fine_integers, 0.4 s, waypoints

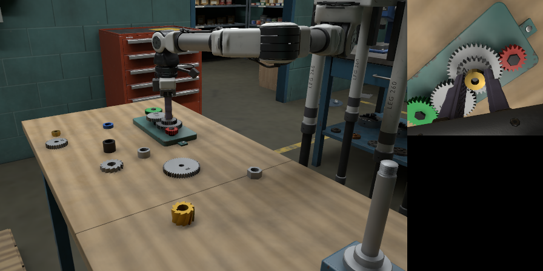R 702 -235 68, 0 1 -100, 44 90 1, 26. Base. Camera 1177 698 416, -51 -78 -38, -84 55 0
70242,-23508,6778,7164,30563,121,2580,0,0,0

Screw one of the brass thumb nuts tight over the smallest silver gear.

70123,-23640,6799,13531,28430,163,4080,8,11,1
